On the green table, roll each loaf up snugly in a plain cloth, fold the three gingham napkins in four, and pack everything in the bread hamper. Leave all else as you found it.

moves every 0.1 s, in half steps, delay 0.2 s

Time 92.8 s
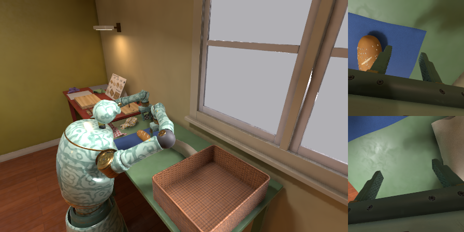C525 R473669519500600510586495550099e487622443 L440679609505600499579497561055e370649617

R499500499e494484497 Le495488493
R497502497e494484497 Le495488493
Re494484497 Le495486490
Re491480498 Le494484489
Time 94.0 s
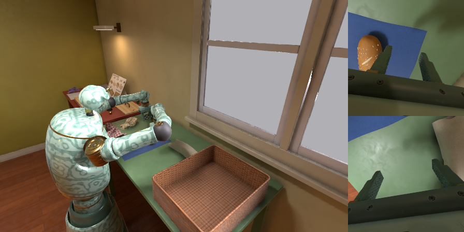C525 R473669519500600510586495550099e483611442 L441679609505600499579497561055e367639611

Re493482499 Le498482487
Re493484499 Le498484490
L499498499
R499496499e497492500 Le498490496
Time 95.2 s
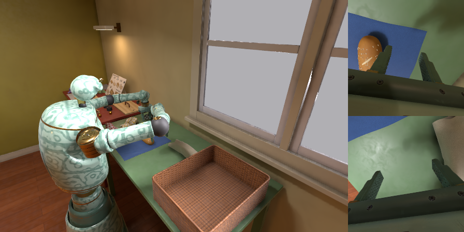C525 R473669519500600510586495550099e480605442 L440679609505600499579497561055e365632607

L504498496 B500502501
L509498490500502500500 B500504502
L512498487 B499506504
L518500481500502500500 B499507505
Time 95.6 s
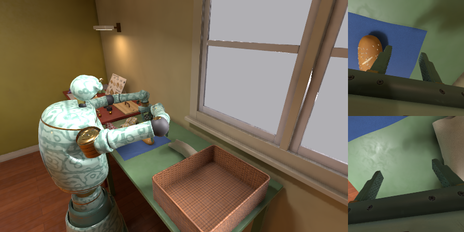C525 R473668519500600510586495550099e480605443 L441678608505600499579497561055e366632607

L522498476 B499509506
L527498473500502500500 B499511506
L531500469500504500500 B498513507
L533498467500504500500 B498514508
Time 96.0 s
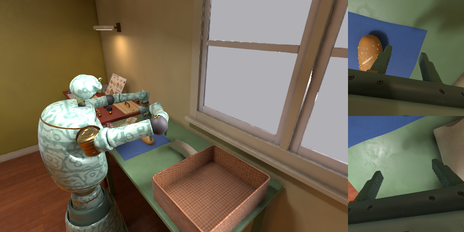C525 R470668523500600510586495551099e478605447 L441678608505600499579497561055e366632608

L532496465501504499500 B498515509
L535498462501504499500 B499515510
L538500462500504500500 B499515510
L539500460500504500500 B498516510
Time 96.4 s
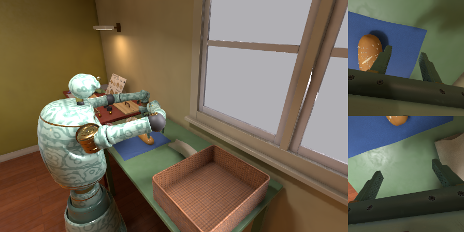C525 R465668531500600510584495553099e475605455 L441678608505600499579497561055e366632610

L537498460500504500500 B498516509
L534496463500504500500 B498515509
L535498465500504500500 B498514509
R501500499 L534500466500504500500 B498514508
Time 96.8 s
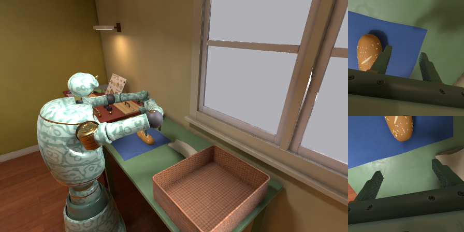C525 R459668540500600510583495556099e471605464 L441679608504600499579497561055e367632612

L528498469501504499500 B499513507
L524498473 B499511507
L523498478499502499500 B499509506
L519498479 B499507505
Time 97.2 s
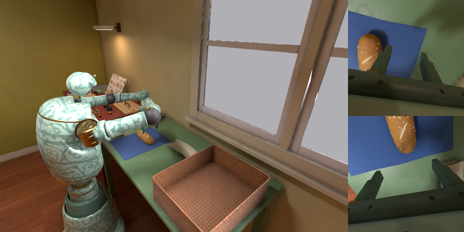C525 R454668547499600510581495558099e468605471 L441678608504600499580497560055e367632612

L512498484500502500500 B500506503
L507500493 B500504502
L503500497
L500498497
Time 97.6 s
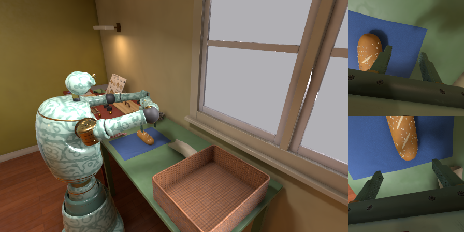C525 R451668551499600510580495559099e466605476 L441678607504600499580497560055e367631612

hold
hold
hold
R516502506499500499494 L502500504
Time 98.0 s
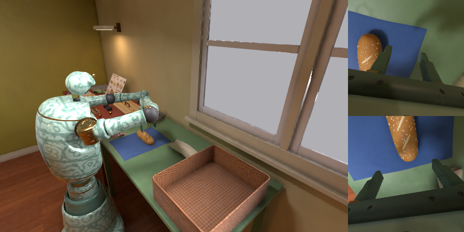C525 R450668552499600510580495559099e466605476 L442678608504600499580497560055e367631612

R535504513497500500484 L505500507500500500495
R549510521497500500500 L509504511500500503500
R561514526496500499489 L511506515500500503497
R562520527496498499500 L509510517501500501500
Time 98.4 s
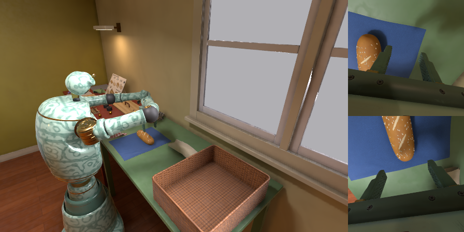C525 R454669553499600509580496559083e465605477 L442679608504600499580497560050e367631612

R561526526496498499488 L508514515501500501496
R559530524496500499500 L508518512
R556536524494500497487 L509522511501500501496
R552540523494498497500 L508526512502500504500
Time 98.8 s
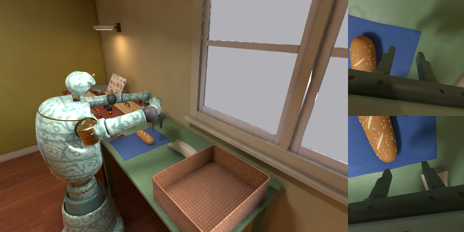C525 R467673559499600505580498560060e463608485 L444681612502600499580499560043e371632609

R548546522494498497491 L508530512502500504495
R542554519 L507536510
R535558516499500499493 L507544507500500500496
R527564512 L506550505
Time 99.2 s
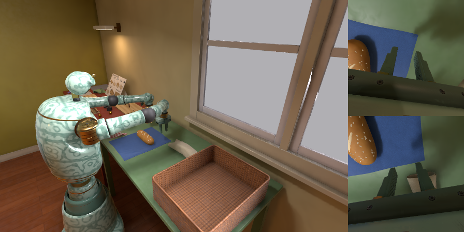C525 R479682564499600501580500561038e458615496 L446687615500600500580500560034e374634605

R522564512500500497497 L504552504
R514554508 L503542503
R507536504 L500530503
R501518501 L500514500
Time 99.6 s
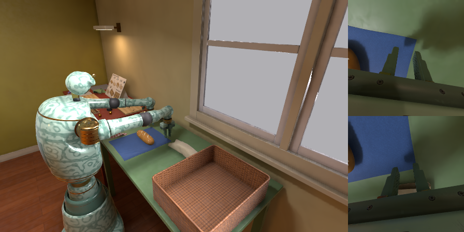C525 R485696567499600500580501560028e451626505 L448698616499600499580501560030e377638601

L499502499501500499497
L500498500501500499497
hold
hold
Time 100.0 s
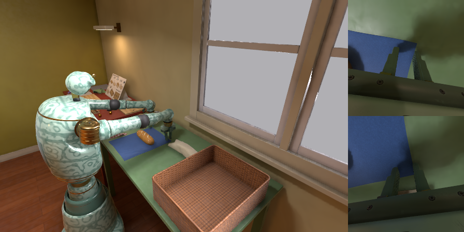C525 R486701568500600500580500560028e447631509 L448702616500600500580500560027e378639599

hold
R500502500 L499502499
R500510500 L499510499
R499512499 L499514499
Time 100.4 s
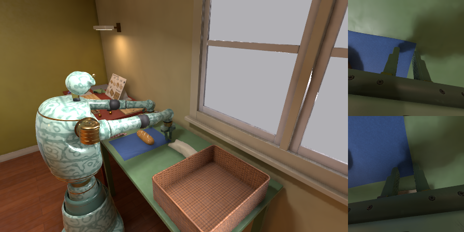C525 R487701568500600500580500560028e447631509 L448702617500600500580500560027e378639599

R499508499 L499510499
R499506499 L499504499
R497506500 L500506500
R500506500
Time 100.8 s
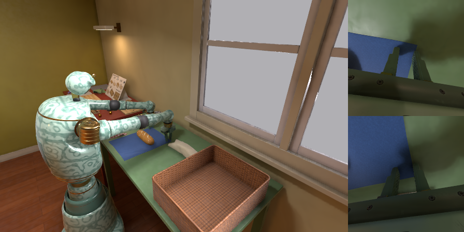C525 R486703568500600500580500560028e446633510 L448704616500600500580500560027e378640599

R500506500 L499504499
hold
hold
R499506499500500500493 L500504500499500501495
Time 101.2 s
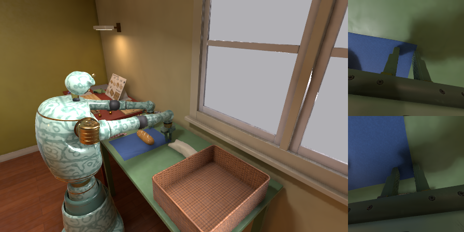C525 R486704568500600500580500560028e445633511 L448704616501600500580499560027e378640598

L499504499
R497506497500500500496 L497504497500500500495
R496504496 L494506497
R494504495499500501495 L494506497500500500495
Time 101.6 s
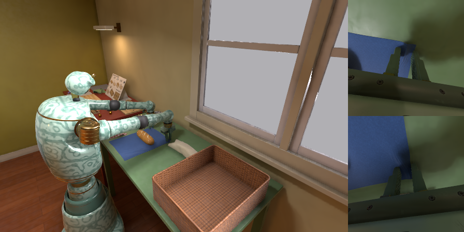C525 R486704568500600500580500560018e446633510 L448704616500600500580500560018e379640598

R494506495 L493504496
R496506496500500500496 L494506497499498501497
R496506496 L494506497
R496504496500500500497 L494506497500500503497
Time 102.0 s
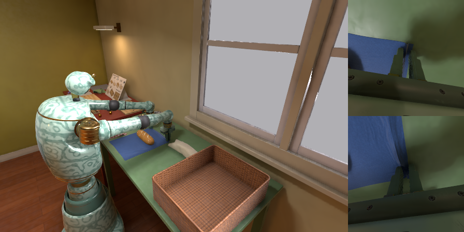C525 R485704567500600500580500560008e448632508 L447704615501600500580499560009e377641600

R494506495 L493506499
R496506496 L494506497
R494504495499500501500 L493506496500500500500
R494506495
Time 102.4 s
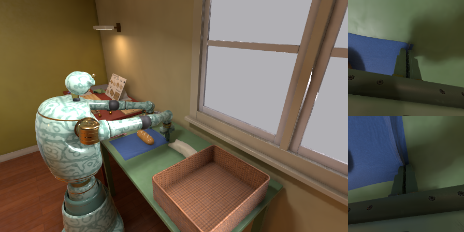C525 R485703567501600500580499561003e451631505 L447704615500600500580500561004e376641600

hold
R497504497 L496506499499500501495
hold
hold
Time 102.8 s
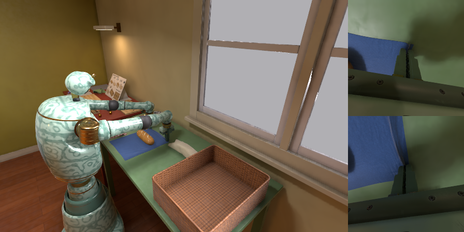C525 R484703566500600500580499561003e452630504 L446704615500600500580500560003e375642602

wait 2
R497494497500500500500 L497494500501500499500
R497480497501500499500 L496480499
R496466496503500497500 L494466497503500497500
R493458493504500496500 L491456495504500496500
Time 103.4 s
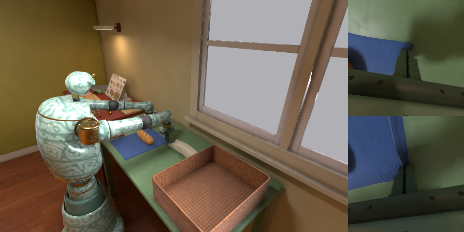C525 R484703566500600500580500561003e452630503 L446704614501600500580499560002e374642603

R490456491504500496500 L490454491504500496500
R487456491504500496500 L488456492504500496500
R485458489505500494500 L487460491505500494500
R482462487505500494500 L484462488505500494500
